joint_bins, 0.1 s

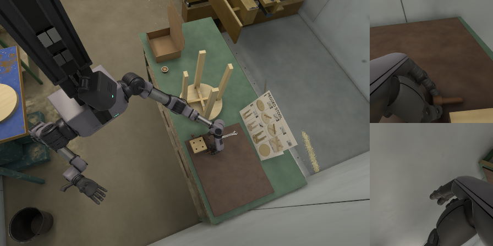R joints -50 15 135 0 26 -172, 310 -284 1244, 53 17 83, 81 18 -56, 96, tips 15 -12 123, 26 105 124, 5 106 125, -16 106 122, -40 102 103. L joints 26 32 49 70 -64 -32, 524 446 886, -12 -46 -88, -99 14 6, 4, tips 15 -31 124, 21 -57 125, 5 -44 68, -11 -40 60, -27 -38 54. Torso joints 609. Base. Camera 663 -52 2409, -26 31 -92, 67 74 5

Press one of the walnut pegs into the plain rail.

128 128 128 127 128 129 255 128 128 128 128 128 128 128 128 128 128 128 128 128 128 128 121 133 148 128 124 143 0 128 128 128 128 128 128 128 128 128 128 128 128 128 128 128 128 128 128 128
